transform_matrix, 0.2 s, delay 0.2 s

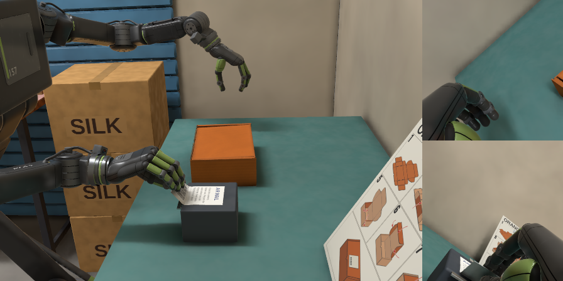R 495 -195 880, 77 2 -63, 63 2 77, 0, tips 15 40 125, 21 53 126, 4 55 126, -13 53 122, -28 58 109. L 580 348 936, 1 -1 -100, -100 9 -1, 43, tips 15 -18 124, 21 -76 126, 4 -76 125, -12 -77 122, -27 -78 109. Base. Camera 667 -978 1297, -11 92 -38, 99 10 -5
right matrix: -0.031 0.635 0.772 0.495 1.000 0.025 0.019 -0.195 -0.007 0.773 -0.635 0.880; gripper: 0.000; thumb: 0.015 0.040 0.125; index: 0.021 0.053 0.126; middle: 0.004 0.055 0.126; ring: -0.013 0.053 0.122; little: -0.028 0.058 0.109
left matrix: -0.086 -0.996 0.009 0.580 -0.996 0.086 -0.008 0.348 0.007 -0.009 -1.000 0.936; gripper: 0.043; thumb: 0.015 -0.018 0.124; index: 0.021 -0.076 0.126; middle: 0.004 -0.076 0.125; ring: -0.012 -0.077 0.122; little: -0.027 -0.078 0.109
base: 0.000 0.000 0.000

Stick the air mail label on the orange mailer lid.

right matrix: -0.030 0.634 0.772 0.495 1.000 0.025 0.019 -0.195 -0.007 0.773 -0.635 0.886; thumb: 0.018 0.068 0.112; index: 0.019 0.037 0.119; middle: 0.004 0.048 0.122; ring: -0.012 0.049 0.120; little: -0.028 0.050 0.109
left thumb: 0.015 -0.018 0.125; little: -0.027 -0.079 0.109
